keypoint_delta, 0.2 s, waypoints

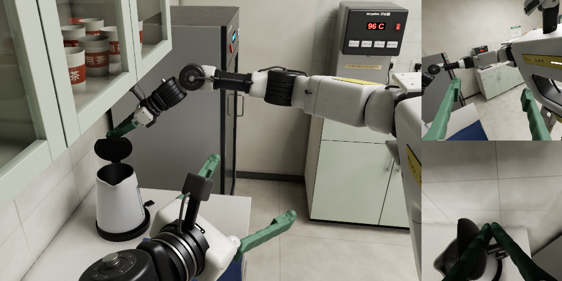R -326 537 1091, -81 59 -4, -6 -1 100, 0. L 52 320 461, 55 7 83, 76 36 -54, 124. Camera 831, 0 45 89, 100 1 0

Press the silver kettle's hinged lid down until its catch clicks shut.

R516506426501500496500500505 L500500500
